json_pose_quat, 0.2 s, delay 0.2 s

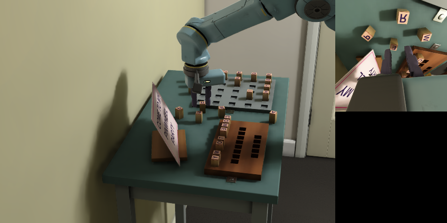R 668 76 882, 0 0 -100, -90 -45 0, 27. Camera 405 1307 1516, 24 -85 -47, -97 -25 -4
{"arm": {"position": [0.668, 0.076, 0.882], "rotation": [0.002, -0.850, 0.527, 0.002], "gripper": 0.027}}

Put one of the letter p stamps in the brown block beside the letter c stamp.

{"arm": {"position": [0.700, -0.015, 0.882], "rotation": [0.002, -0.896, 0.444, -0.002]}}
